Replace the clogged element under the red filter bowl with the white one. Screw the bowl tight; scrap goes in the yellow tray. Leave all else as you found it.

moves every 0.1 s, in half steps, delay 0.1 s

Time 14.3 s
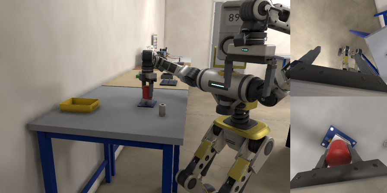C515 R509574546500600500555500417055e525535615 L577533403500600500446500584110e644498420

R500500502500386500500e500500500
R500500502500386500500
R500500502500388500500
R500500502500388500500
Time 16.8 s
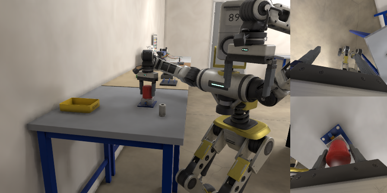C515 R509574547500600500424500565082e523538615 L577533403500600500446500584110e644498420

R500500500500606500500
R500500498500606500500
R500500500498606500500
R500500500500604500500
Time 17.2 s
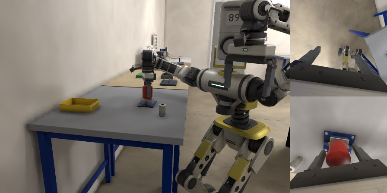C515 R509574547500600500493500600085e524537615 L577533403500600500446500584110e644498420

R502500500500604500500
R500500500500606500500e504492502
R500500500500606500500
R500498500500606500500
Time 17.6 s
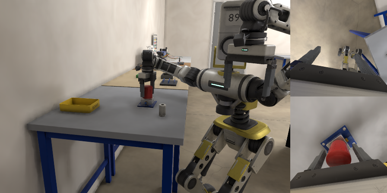C515 R509574547500600500565500576085e524536615 L577533403500600500446500584110e644498420

R500500500498604500500
R500500500498604500500
R500500500500606500500e504490502
R500500500500606498500
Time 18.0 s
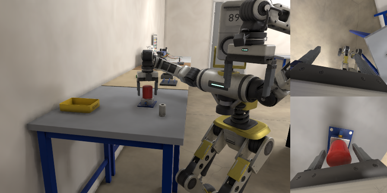C515 R509574547500600500600500509085e524536615 L577533403500600500446500584110e644498420

R500500500500606500500
R500500500500606500500
R500500500500604500500
R500500500500604500500e502496500
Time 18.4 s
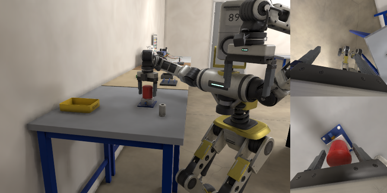C515 R509574547500600500577500436085e525535615 L577533403500600500446500584110e644498420

R500500500500606500500
R500498500500606500500
R500500500500606500500e504492502
R500500500500598500460
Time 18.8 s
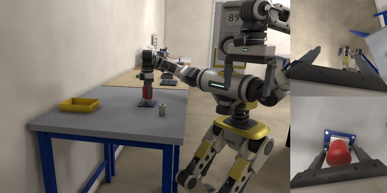C515 R509574547500600500510500401085e525534615 L577533403500600500446500584110e644498420

R500500500500556500460
R500500500500512500460
R500500500500490500500
R500500500500476500500
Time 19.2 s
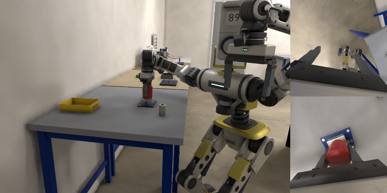C515 R509574547500600500467500406055e525533615 L577533403500600500446500584110e644498420

R500500500500442500500
R500500500500408500500
R500500500500390500500
R500500502500386500500e500502500
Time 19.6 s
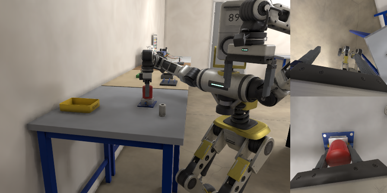C515 R509574547500600500507500400055e525534615 L577533403500600500446500584110e644498420

R500500502500386500500
R500500502500388500500
R500500502500388500500
R500500502500386500500e500500500
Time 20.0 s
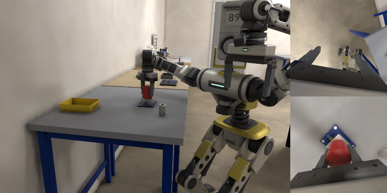C515 R509574546500600500578500438055e524535615 L577533403500600500446500584110e644498420

R500500502500386502500
R500500502500388502500
R500500502500388502500
R498500502500386502500e502500502
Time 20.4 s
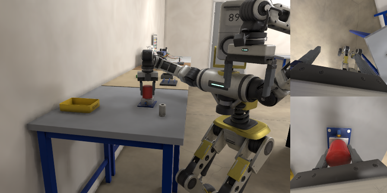C515 R509574546500600500599500516055e524536615 L577533403500600500446500584110e644498420

R498500502500386502500
R498500502500386502500
R498500502500388500500
R498500502500388500500
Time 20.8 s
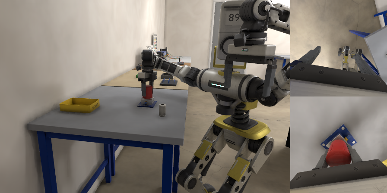C515 R509574546500600500554500584055e524536615 L577533403500600500446500584110e644498420

R498500502498386500500e502502502
R498498502498386500500
R498496500498386500500
R498494500498388500500
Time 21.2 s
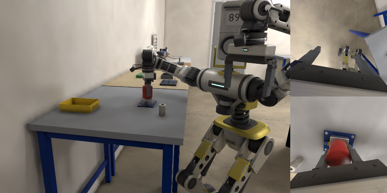C515 R509574547500600501474500597055e524537615 L577533403500600500446500584110e644498420

R498492500498388500500e500498498
R498492500498394500500e502496500
R498490500498432500500
hold
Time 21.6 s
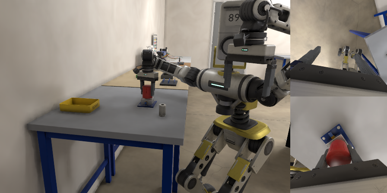C515 R509574547500600501412500548055e524537615 L577533403500600500446500584110e644498420

hold
R498490500498500500500
hold
hold
R498494500498506500530
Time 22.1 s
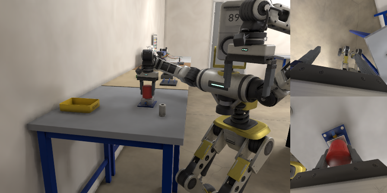C515 R509573547500600500407500537055e523537615 L577533403500600500446500584110e644498420

R498496500498516500500
R500502500500552498500
R500506500500590498500
R502504500500608500500
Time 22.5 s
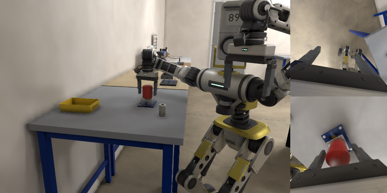C515 R509573547500600500411500545085e524537615 L577533403500600500446500584110e644498420

R502502500500612500500e504494502
R500500500500612500500
R500498498500612500500
R500500500500612500500
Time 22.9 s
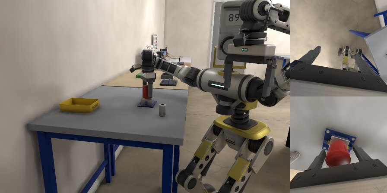C515 R509574547500600500479500598085e524537615 L577533403500600500446500584110e644498420

R500500500500612500500
R500500500498612500500e504496502
R500500500498612500500
R500500500500612500500
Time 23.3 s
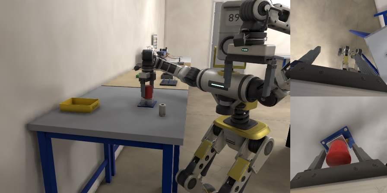C515 R509574547500600500558500581085e524536615 L577533403500600500446500584110e644498420

R500500500500612500500
R500500500500612500500e502494500
R500500500500612500500
R500500500500612500500
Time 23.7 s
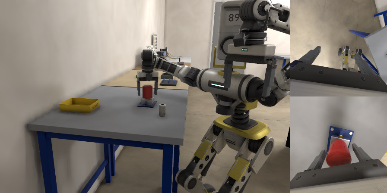C515 R509574547500600500599500512085e524536615 L577533403500600500446500584110e644498420

R500500500500612500500e502496500
R500500500500614500500
R500498500500614500500
R500500500498612500500e506492502
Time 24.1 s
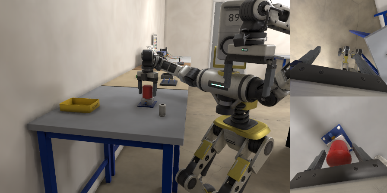C515 R509574547500600500576500435085e525535615 L577533403500600500446500584110e644498420

R500500500498612500500
R500500500500612500500
R500500500500612498500
R500500500500612500500
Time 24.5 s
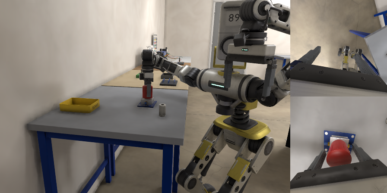C515 R509574547500600500514500401085e525534616 L577533403500600500446500584110e644498420

R500500500500604500460e502494500
R500500500500560500460
R500500500500514500464
R500500500500490500500
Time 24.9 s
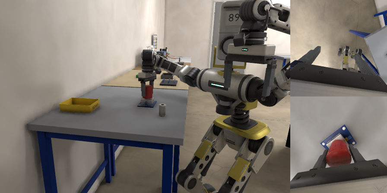C515 R509574547500600500440500420055e525533616 L577533403500600500446500584110e644498420

R500500500500476500500
R500500500500442500500
R500500500500408500500
R500500500500390500500e500500500
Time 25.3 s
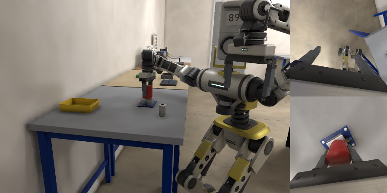C515 R509574547500600500459500409055e525534615 L577533403500600500446500584110e644498420

R500500500500388500500
R500500502500388500500
R500500502500386500500
R500500502500386500500
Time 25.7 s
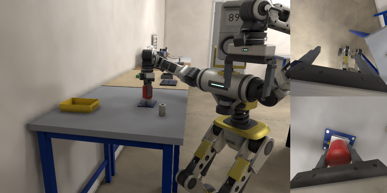C515 R509574546500600500538500407055e525534615 L577533403500600500446500584110e644498420

R500500502500386502500e500502500
R500500502500388502500
R500500502500388502500
R500500502500386502500e500502500
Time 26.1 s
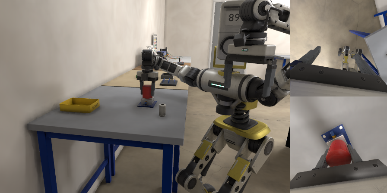C515 R509573546500600500590500457055e524535615 L577533403500600500446500584110e644498420

R500500502500386502500
R498500502500386502500
R498500502500386502500
R498500502498388502500e502504502
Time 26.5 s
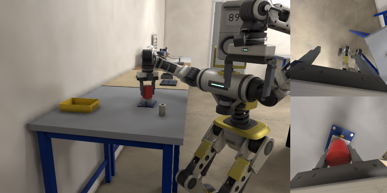C515 R509573546501600500588499547055e524536615 L577533403500600500446500584110e644498420

R498500502498388502500
R498498502498386502500
R498498502498386500500
R498496500498388500500e502498502
